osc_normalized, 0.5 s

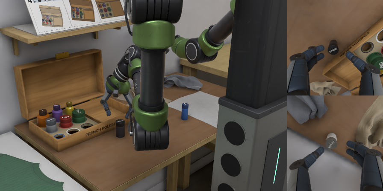R 752 -350 921, 8 9 -99, -71 71 1, 57, tips 0 -37 145, 12 37 146, -12 36 146. L 435 77 923, 3 -1 -100, 74 67 1, 55, tips 0 36 145, 12 -35 147, -12 -36 147. Base. Camera -590 818 1527, 70 -59 -39, -64 -77 1

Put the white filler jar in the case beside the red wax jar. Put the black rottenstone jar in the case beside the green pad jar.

[0.030, -0.017, -0.173, 0.000, 0.000, 0.000, 0.10, 0.000, 0.000, 0.000, 0.000, 0.000, 0.000, 0.000, 0.000, 0.000, 0.007, -0.032, -0.171, 0.000, 0.000, 0.000, 0.14, 0.000, 0.000, 0.000, 0.000, 0.000, 0.000, 0.000, 0.000, 0.000, 0.000, 0.000, 0.000]
